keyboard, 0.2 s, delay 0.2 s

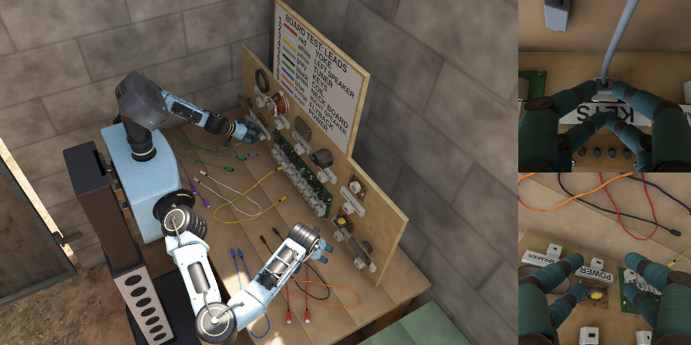R 168 1120 680, 25 88 40, -85 0 53, 40, tips 18 -28 131, 19 28 131, -19 28 131, -19 -28 131. L -14 1238 1318, 74 57 35, -44 1 90, 10, tips 19 13 130, 19 -13 130, -19 -4 129, -19 5 130. Base. Camera 1318, 0 75 66, 100 0 0

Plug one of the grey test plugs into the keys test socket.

L> x10 thumb 0 6 5 index 0 -7 9 middle 0 -8 10 ring 0 8 9
